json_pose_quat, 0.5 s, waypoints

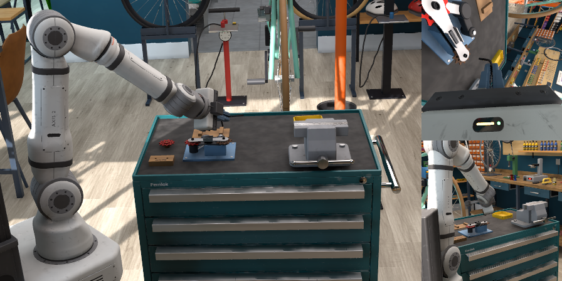R 576 -63 127, 84 18 -51, 43 36 83, 3. Base. Camera -640 -1465 856, 58 71 -40, 75 -66 -6
{"arm": {"position": [0.576, -0.063, 0.127], "rotation": [0.360, 0.454, 0.741, 0.341], "gripper": 0.003}, "base": [0.000, 0.000, 0.000]}

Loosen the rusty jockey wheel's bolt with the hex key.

{"arm": {"position": [0.568, -0.075, 0.101], "rotation": [0.332, 0.565, 0.654, 0.377], "gripper": 0.000}}
